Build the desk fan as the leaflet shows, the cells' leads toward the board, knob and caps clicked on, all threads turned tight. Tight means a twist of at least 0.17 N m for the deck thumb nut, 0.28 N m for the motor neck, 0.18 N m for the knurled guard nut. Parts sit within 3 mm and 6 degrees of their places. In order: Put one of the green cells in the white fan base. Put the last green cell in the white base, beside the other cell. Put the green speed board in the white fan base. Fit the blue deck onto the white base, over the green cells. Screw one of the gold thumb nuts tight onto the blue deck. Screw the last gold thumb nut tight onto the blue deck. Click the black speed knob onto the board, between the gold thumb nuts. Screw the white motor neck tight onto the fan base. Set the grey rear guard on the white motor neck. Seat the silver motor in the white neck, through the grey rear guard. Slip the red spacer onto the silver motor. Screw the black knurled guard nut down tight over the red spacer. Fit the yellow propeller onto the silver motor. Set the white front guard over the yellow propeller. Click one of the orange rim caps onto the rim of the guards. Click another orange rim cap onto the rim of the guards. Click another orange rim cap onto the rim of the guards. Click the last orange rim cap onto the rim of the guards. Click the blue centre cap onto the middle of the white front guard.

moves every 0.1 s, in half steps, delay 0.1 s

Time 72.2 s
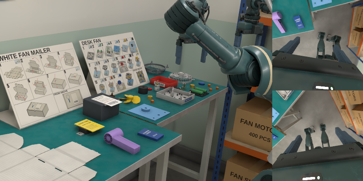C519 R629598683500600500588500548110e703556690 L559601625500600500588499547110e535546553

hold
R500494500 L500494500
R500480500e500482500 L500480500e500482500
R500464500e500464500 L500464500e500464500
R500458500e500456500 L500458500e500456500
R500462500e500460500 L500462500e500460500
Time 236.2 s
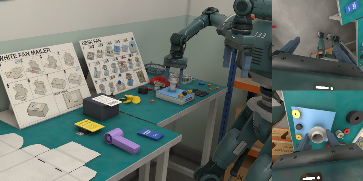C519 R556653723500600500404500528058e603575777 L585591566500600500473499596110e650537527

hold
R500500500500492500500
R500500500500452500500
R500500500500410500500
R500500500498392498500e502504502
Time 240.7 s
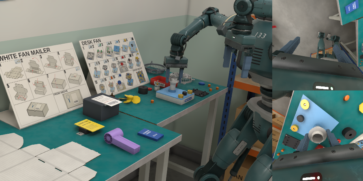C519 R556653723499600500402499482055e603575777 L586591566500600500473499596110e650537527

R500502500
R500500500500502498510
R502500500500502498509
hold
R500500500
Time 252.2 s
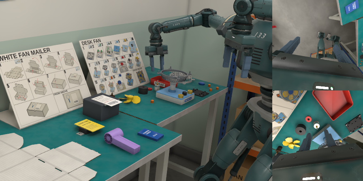C519 R537648746513598483590495544043e600577776 L585591566500600500473499596110e650537527

R500532490493470504500
R501516494
R502504498500496500500
hold
hold
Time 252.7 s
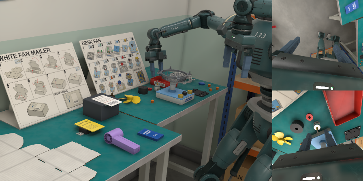C519 R537653745515597481579500561043e598579776 L585591566500600500473499596110e650537527

R502516498
R505534493
R506544490
R506544490
R507538492
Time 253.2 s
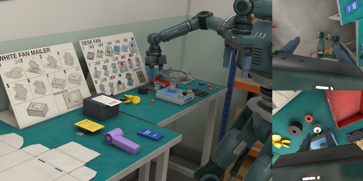C519 R538661743516597481579499561043e596580775 L585591566500600500473499596110e650537527

R505532493
R503518495
hold
hold
R500500500500500500460
R500500500500500500460
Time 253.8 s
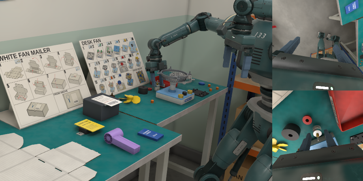C519 R539666742515597481579499561043e595582775 L585591566500600500473499596110e650537527

R500500500500500500460
R500500500500500500466
hold
hold
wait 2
R497488503
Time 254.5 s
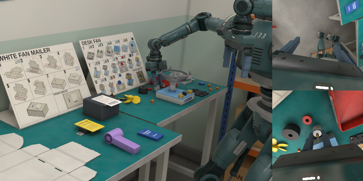C519 R539666742515597481579499561027e595582775 L585591566500600500473499596110e650537527

R495472505
R496440511
R499408515500496500500
R504388518500494500500
R507384513500492500500
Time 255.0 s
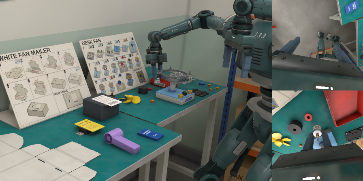C519 R538653744515597481579500562027e598578776 L585591566500600500473499596110e650537527

R515390495498490498500e522490505
R523406474500488498500e515496503
R537440447500490498500e517496504
R551478427
R550516429500498500500
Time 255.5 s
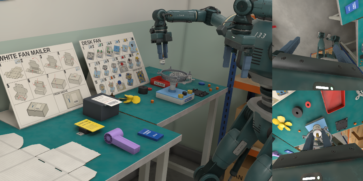C519 R545627738517597483572500569027e605574777 L585591566500600500473500596110e650537527

R541544444
R526550461
R514540479
R506522490
hold
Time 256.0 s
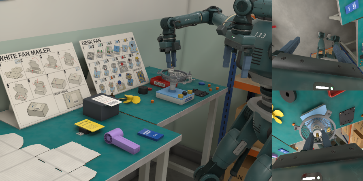C519 R553636727517597483572499569027e606574777 L585591566500600500473500596110e650537527

R500500500
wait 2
R503500497
R505502495
R507502492
R507500492
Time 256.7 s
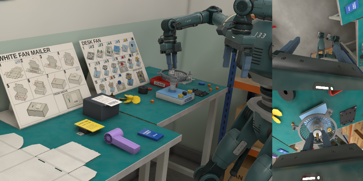C519 R554637726517597483572500569027e606573777 L585591566500600500473499596110e650537527

R507500492
R507502492
R507502492
R507502492
R507500492
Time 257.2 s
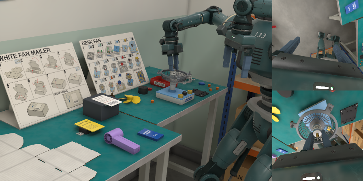C519 R556637724517597483572500569027e606573777 L585591566500600500473499596110e650537527

R507502492
R503506495
R502510498500500498500
R500510500
R500510500
